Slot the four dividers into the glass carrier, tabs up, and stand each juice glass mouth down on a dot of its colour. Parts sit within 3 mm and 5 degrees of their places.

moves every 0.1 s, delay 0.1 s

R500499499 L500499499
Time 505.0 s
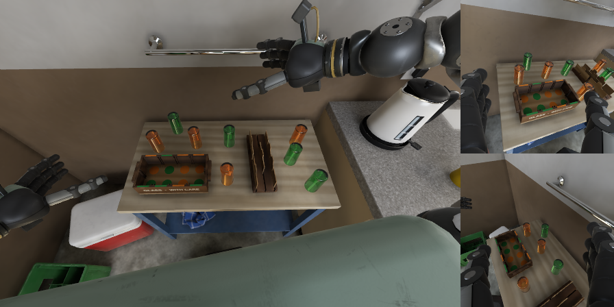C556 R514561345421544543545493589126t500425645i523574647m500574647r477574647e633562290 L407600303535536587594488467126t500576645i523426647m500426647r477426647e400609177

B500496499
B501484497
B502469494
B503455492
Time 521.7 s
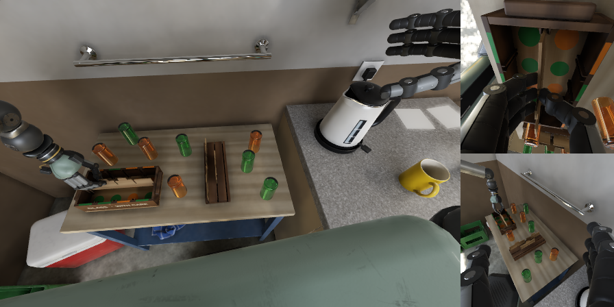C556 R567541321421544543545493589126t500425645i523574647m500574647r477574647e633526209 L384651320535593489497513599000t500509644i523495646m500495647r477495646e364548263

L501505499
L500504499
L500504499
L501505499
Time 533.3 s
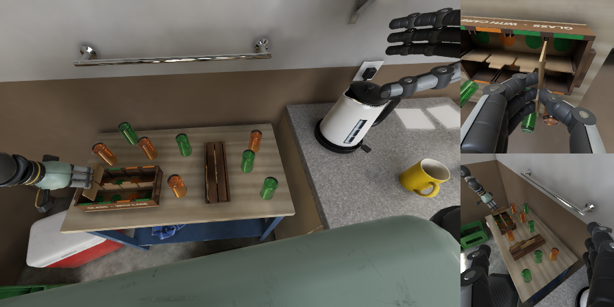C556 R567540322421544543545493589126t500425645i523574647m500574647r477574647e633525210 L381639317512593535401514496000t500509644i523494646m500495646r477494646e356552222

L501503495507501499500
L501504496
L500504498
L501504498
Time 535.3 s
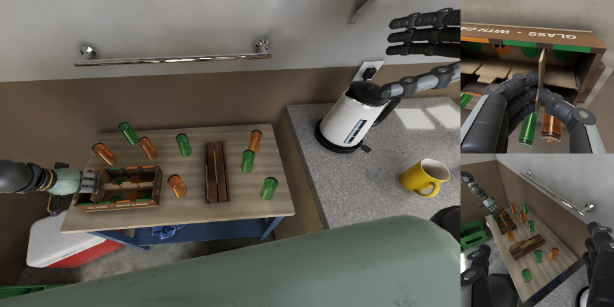C556 R567540322421544543545493589126t500425645i523574647m500574647r477574647e633525210 L382649317513593534401515497000t500509644i523494646m500495646r477494646e356554226

L500505499
L500505499
L500505499
L501505499
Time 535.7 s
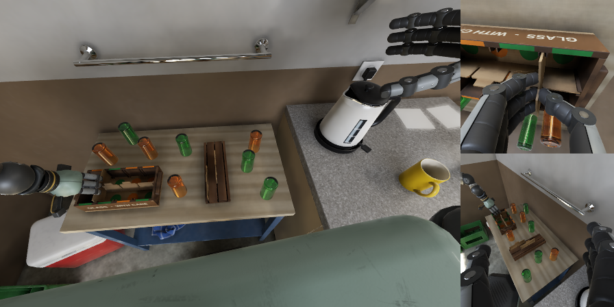C556 R567540322421544543545493589126t500425645i523574647m500574647r477574647e633525210 L381652317513593534401515497000t500509644i523494646m500495646r477494646e356555226

L501505499
L500505499
L500505499
L500505499
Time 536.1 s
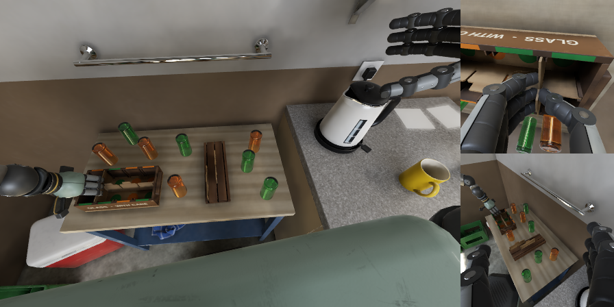C556 R567540322421544543545493589126t500425645i523574647m500574647r477574647e633525210 L382655317513593534401515497000t500509644i523494646m500495646r477494646e356556227

L500505499
L501505499
hold
L500499499
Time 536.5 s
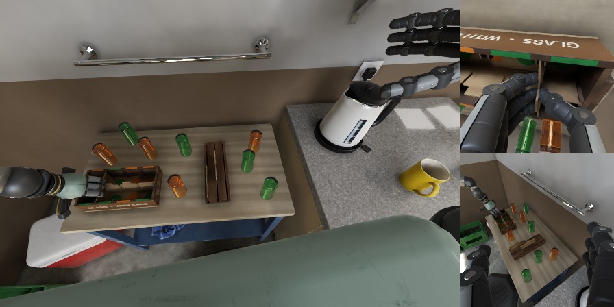C556 R567540322421544543545493589126t500425645i523574647m500574647r477574647e633525210 L381656317513593534401515497000t500509644i523495646m500495646r477495646e356556228

hold
hold
hold
hold
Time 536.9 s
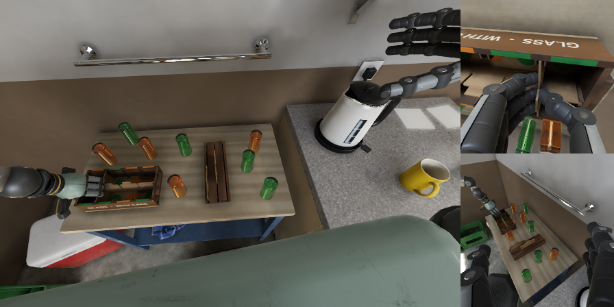C556 R567540322421544543545493589126t500425645i523574647m500574647r477574647e633525210 L381656317513593534401515497000t500509644i523494646m500495646r477494646e356556228

hold
L501500499t500484492i500510496m500511495r500509496
Lt500495498i500503499m500503499r500503499
Lt500501500i500499500m500499500r500499500
hold
Li500499500m500499500r500499500
Lt500500499i500499500m500499500r500499500
Lt500503500i500496500m500497500r500496500
Lt500504500m500496500r500494500
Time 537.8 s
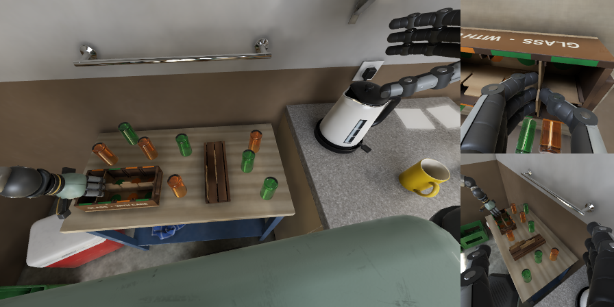C556 R567540322421544543545493589126t500425645i523574647m500574647r477574647e633525210 L382656317513593534401515497001t500512644i523492647m500492647r477493646e356556228

Lt500504500r500493501
L501495498t500502500m500498500r500494501
L500485498t500505500i500494500m500493500r500489501
L502473499t500506501i500493500m500492500r500488501
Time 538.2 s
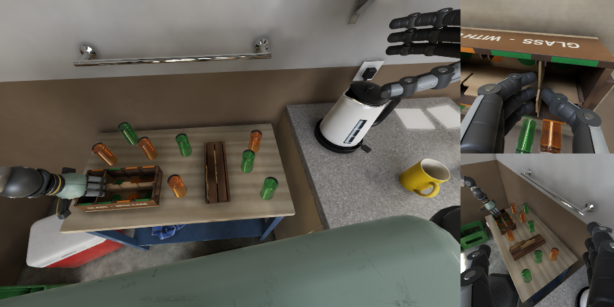C556 R567540322421544543545493589126t500425645i523574647m500574647r477574647e633525210 L382655317513593534401515497009t500515644i523489647m500489647r477488646e356555227

L506463500t500505501i500493500r500493501
L516462501t500502500r500499500
L532468503t500501500
L546478503500499500500
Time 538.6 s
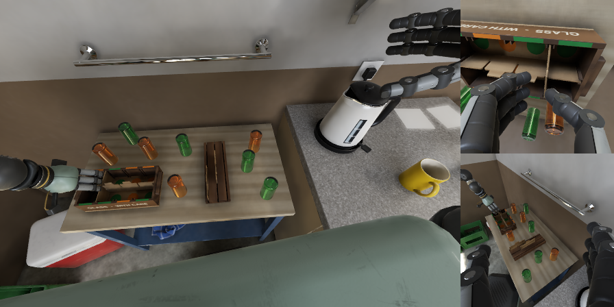C556 R567540322421544543545493589126t500425645i523574647m500574647r477574647e633525210 L386641317513593534401515497020t500520645i523482647m500482647r477480647e356553226

L552486503
L553492503
L555496503e504499539
L554500502500500500500e509502544
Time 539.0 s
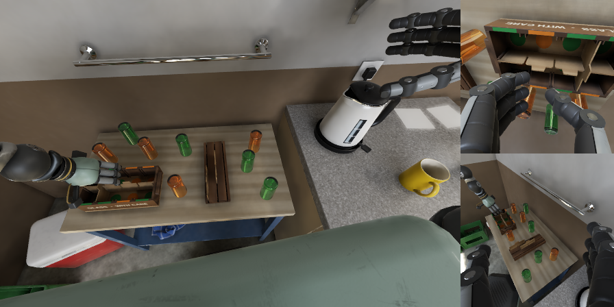C556 R567540322421544543545493589126t500425645i523574647m500574647r477574647e633526210 L409635319513593534401515496021t500520645i523481647m500481647r477481646e357553239

L553501502e513504547
L554503502500500500500e516505551
L554504502e523505555
L554505502501499500500e529507556
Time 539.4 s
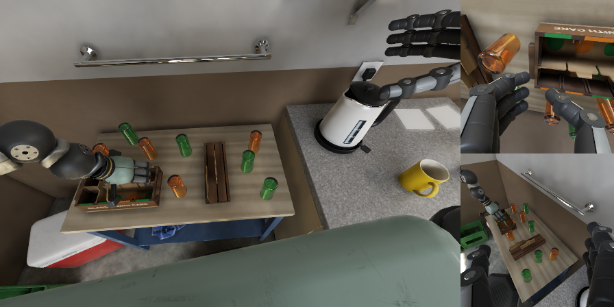C556 R567541322421544543545493589126t500425645i523574647m500574647r477574647e633526210 L432637320513593534401515496021t500520645i523481647m500481647r477481646e363555261

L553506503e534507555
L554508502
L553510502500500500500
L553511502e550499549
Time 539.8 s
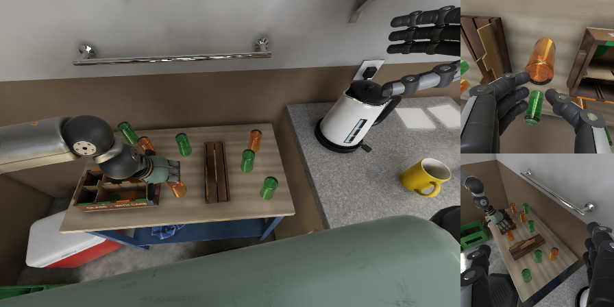C556 R567540321421544543545493589126t500425645i523574647m500574647r477574647e633525209 L455639322512593535401515495021t500520645i523481647m500481647r477481646e379558284

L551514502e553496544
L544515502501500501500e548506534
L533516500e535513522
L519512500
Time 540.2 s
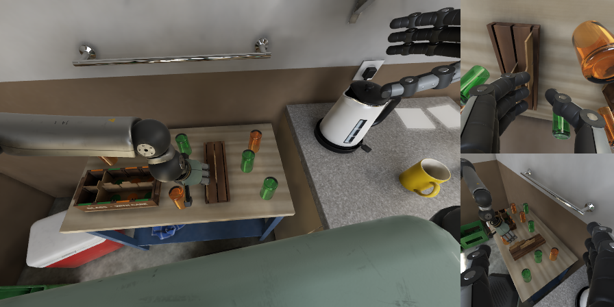C556 R567540321421544543545493589126t500425645i523574647m500574647r477574647e632525209 L476646323511593535401514495021t500520645i523481647m500481647r477481646e399560300

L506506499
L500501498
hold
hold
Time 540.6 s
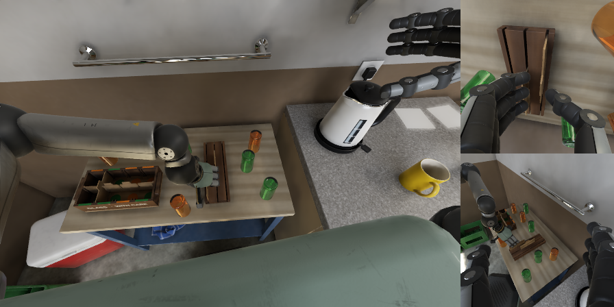C556 R567540321421544543545493589126t500425645i523574647m500574647r477574647e632526209 L479649323511593535401514495021t500520645i523481647m500481647r477481646e401562301

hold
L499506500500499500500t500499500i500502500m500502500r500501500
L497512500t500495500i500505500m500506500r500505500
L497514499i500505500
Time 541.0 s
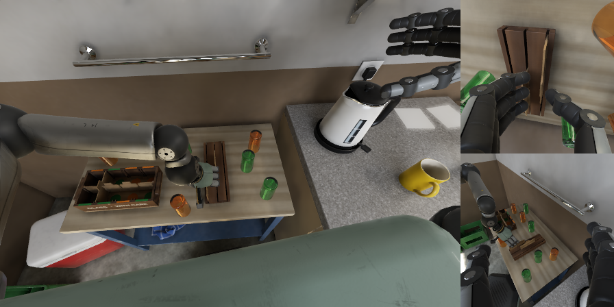C556 R567540321421544543545493589126t500425645i523574647m500574647r477574647e632526209 L479651323511593535401514494020t500520645i523482647m500482647r477481646e401564300

L498513499t500495500i500505500m500506500r500505500
L499508499t500495500i500505500m500506500r500505500
L500503499500500499500t500495500i500505500m500506500r500505500
L500501499t500495500i500505500m500506500r500505500
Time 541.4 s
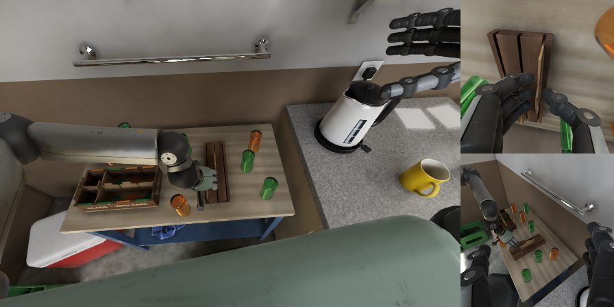C556 R567540321421544543545493589126t500425645i523574647m500574647r477574647e632526209 L479656323511593535401514494007t500514645i523488647m500489647r477487647e400567299

Lt500495500i500506500m500506499r500505500
Lt500495500i500506500r500505500
Lt500501500m500501499r500505500
Lt500491496i500504498m500506498r500504498
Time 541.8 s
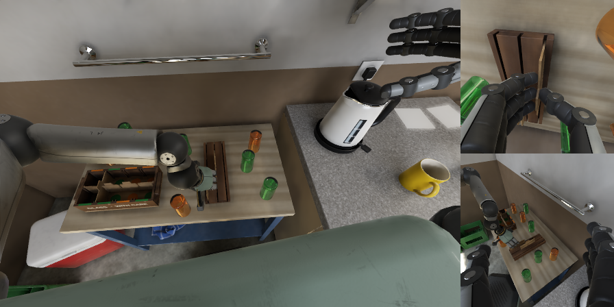C556 R567540321421544543545493589126t500425645i523574647m500574647r477574647e632526209 L479656323512593535401514494000t500511645i523493647m500493647r477492647e400567299

Lt500482490i500509495m500511495r500508496
Lt500474485i500512493m500514493r500511494
hold
Li500512494m500514493r500511494
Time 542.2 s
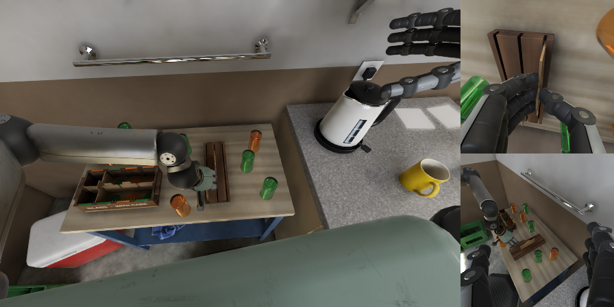C556 R567540321421544543545493589126t500425645i523574647m500574647r477574647e632526209 L479656323512593535401514494000t500509644i523494646m500494646r477494646e400567299

hold
L499498499
L499492499
L499484499
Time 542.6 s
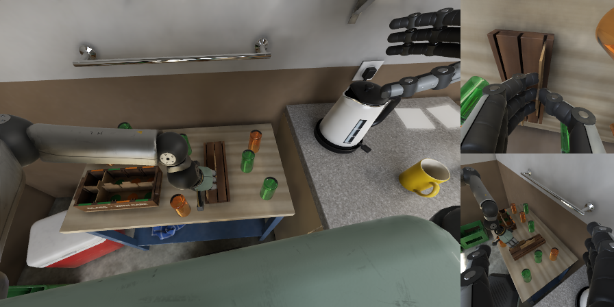C556 R567540321421544543545493589126t500425645i523574647m500574647r477574647e632526209 L479655323512593535401514494000t500509644i523494646m500494646r477494646e400566299

L500477499e502483504
L499471499e504469506
L496462499e501455505
L489457499e495447499
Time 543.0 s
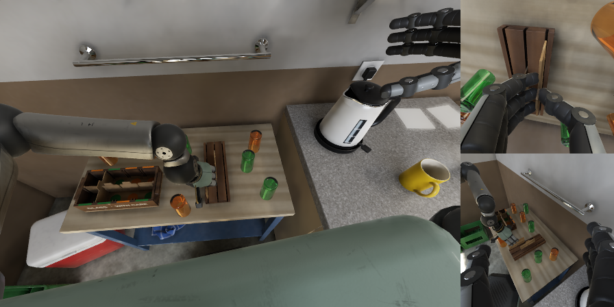C556 R567540321421544543545493589126t500425645i523574647m500574647r477574647e632525209 L478645323512593535401515494000t500509644i523494646m500494646r477494646e400553301

L474463498e478459486
L460473497e462475473
L450482496
L448488496
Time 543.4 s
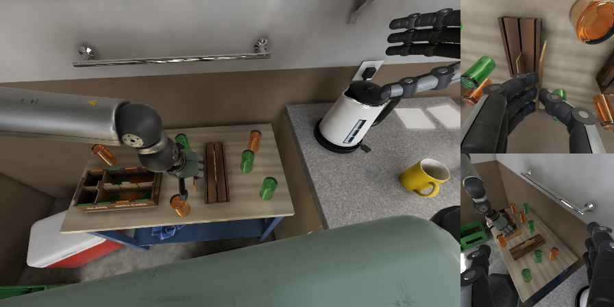C556 R567540321421544543545493589126t500425645i523574647m500574647r477574647e632526209 L466630322512593535401514494000t500509644i523494646m500494646r477494646e385540290

L448492496
L448494496500501500500
L448497496
L448499496
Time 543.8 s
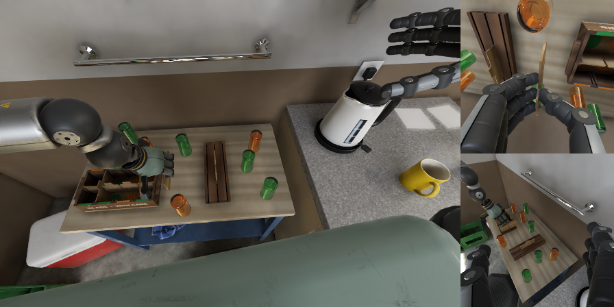C556 R567540321421544543545493589126t500425645i523574647m500574647r477574647e633526209 L444627321512593535401515495000t500509644i523494646m500494646r477494646e367542268

L447500496
L448502497
L447505497
L449507496
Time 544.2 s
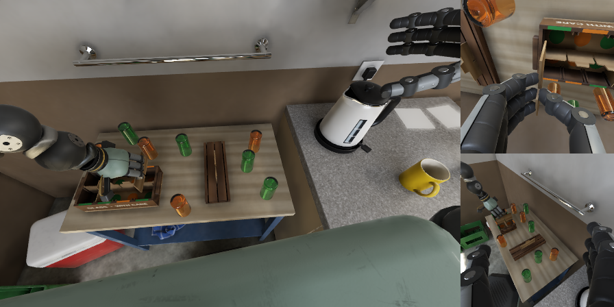C556 R567540321421544543545493589126t500425645i523574647m500574647r477574647e633526210 L421628320512593535401515495000t500509644i523494646m500494646r477494646e358547245

L450511496500501501500
L454515496
L466519497
L481518498
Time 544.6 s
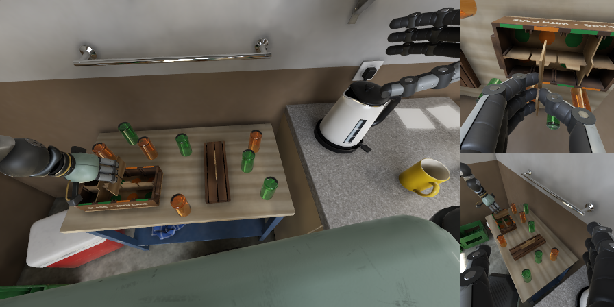C556 R567540322421544543545493589126t500425645i523574647m500574647r477574647e633525210 L400633319512593535401514496000t500509644i523494646m500494646r477494646e356550232

L492511499
hold
hold
hold
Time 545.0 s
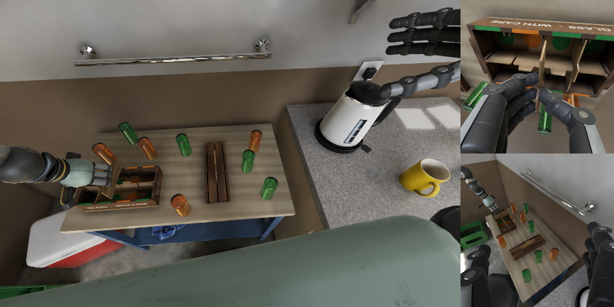C556 R567540322421544543545493589126t500425645i523574647m500574647r477574647e633525210 L397638318512593535401514496000t500509644i523494646m500494646r477494646e356551231

L500499499
hold
L501501499502500500500
L502503497504500500500
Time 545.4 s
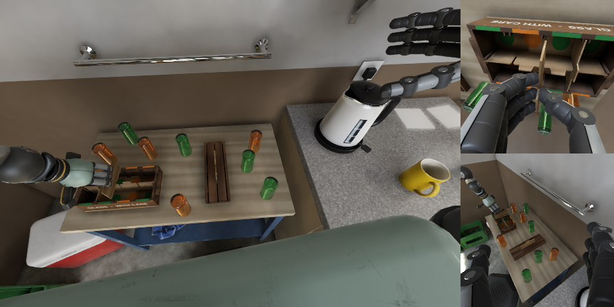C556 R567540322421544543545493589126t500425645i523574647m500574647r477574647e633525210 L397638319512593535401514496000t500509644i523494646m500494646r477494646e356551231

L502504495506499500500
L502504496506499500500
L501504497
L501504498
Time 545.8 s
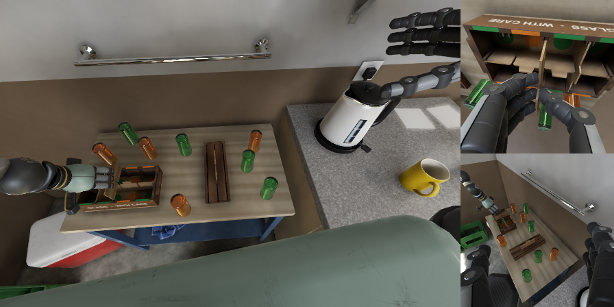C556 R567540322421544543545493589126t500425645i523574647m500574647r477574647e633526210 L398640318511590542401514496000t500509644i523494646m500494646r477494646e355552226

L500505497
L500504497499500500500
L500503499497500500500
L500502502495500499500
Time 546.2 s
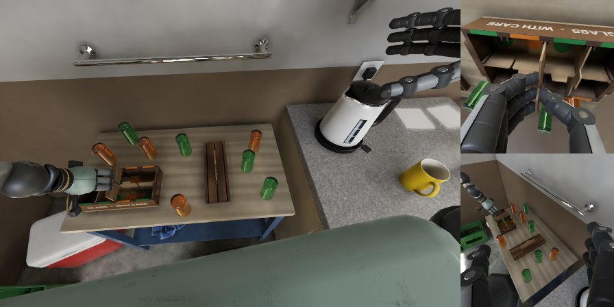C556 R567540322421544543545493589126t500425645i523574647m500574647r477574647e633525210 L398642317511591540401514496000t500509644i523494646m500494646r477494646e355552227

L500503503495500499500
L500504502496500500500
L501504502
L500504500499500500500
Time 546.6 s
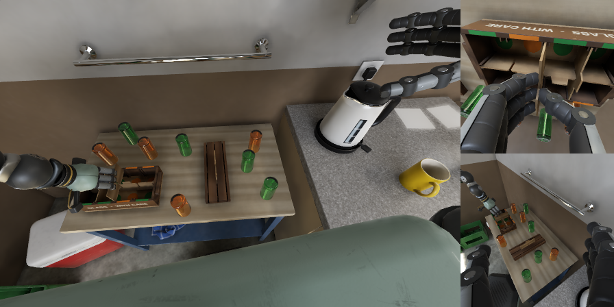C556 R567540322421544543545493589126t500425645i523574647m500574647r477574647e633525210 L398644318512593535401514495000t500509644i523494646m500494646r477494646e356552232

L500504499
L500505499
L500506499e499498502
L500505499
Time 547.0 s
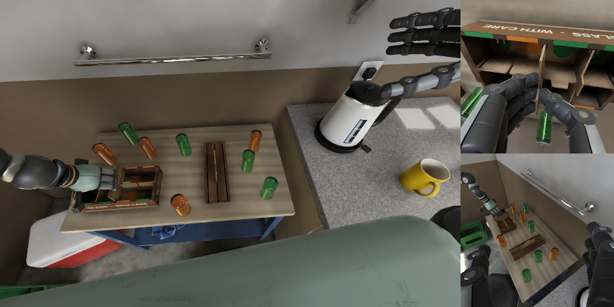C556 R567540322421544543545493589126t500425645i523574647m500574647r477574647e633526210 L398647318512593534401515495000t500509644i523494646m500494646r477494646e356553233

L500504499
L500505498
L500505499
L501505499
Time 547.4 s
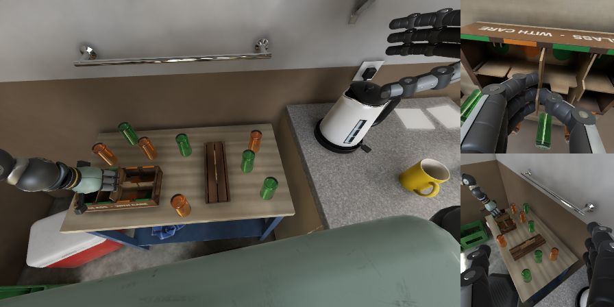C556 R567540322421544543545493589126t500425645i523574647m500574647r477574647e633526210 L398649318512593534401515495000t500509644i523494646m500494646r477494646e356553233

L501505499
L500505499
L500505499
L500505499
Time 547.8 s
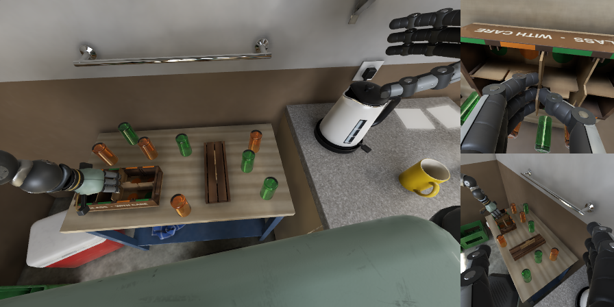C556 R567540322421544543545493589126t500425645i523574647m500574647r477574647e633525210 L398651318512593534401515495000t500509644i523494646m500494646r477494646e356553234

L500505499
L500505499
L501505499
L501505499
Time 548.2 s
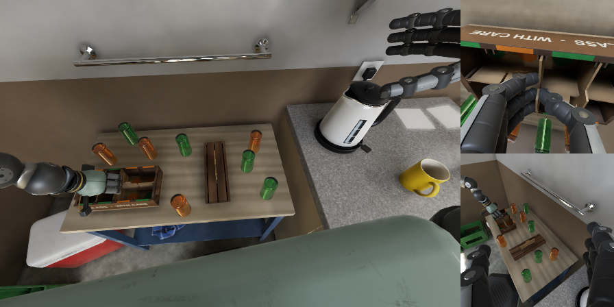C556 R567540322421544543545493589126t500425645i523574647m500574647r477574647e633525210 L398654318512593534401514495000t500509644i523494646m500494646r477494646e356554235

L500505499
L500505499
L500505499
L500503499
